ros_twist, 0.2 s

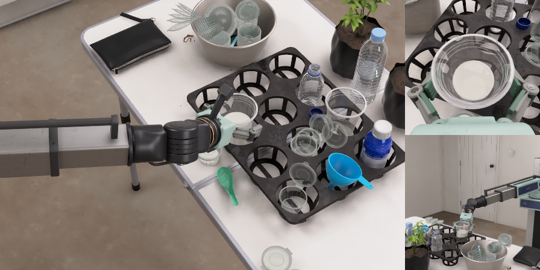R 862 -191 71, 81 30 -50, 34 -94 0, 96. Camera 303 -958 1173, 33 54 -77, 85 -53 -1

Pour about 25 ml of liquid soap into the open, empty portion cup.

twist: {linear: {x: 0.006, y: 0.000, z: -0.001}, angular: {x: 0.00, y: 0.00, z: 0.00}}
gripper: {position: 0.096}
